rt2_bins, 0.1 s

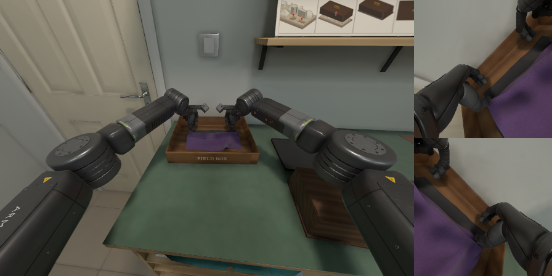R 779 -117 50, 15 -1 -99, 97 19 15, 32, tips 15 23 124, 24 71 125, 7 71 125, -10 40 66, -21 39 59. L 782 73 51, 15 0 -99, -96 22 -15, 33, tips 15 -23 124, 23 -71 125, 7 -71 125, -10 -40 66, -21 -39 59. Base. Head 0 26. Camera 179 0 411, 81 0 -59, 0 -100 0

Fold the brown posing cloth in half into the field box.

0 128 127 135 128 125 128 169 128 128 128 128 128 128 128 128 128 128 128 128 128 128 128 128 129 135 128 125 128 168 128 128 128 128 128 128 128 128 128 128 128 128 128 128 128 128 128 128 128 128
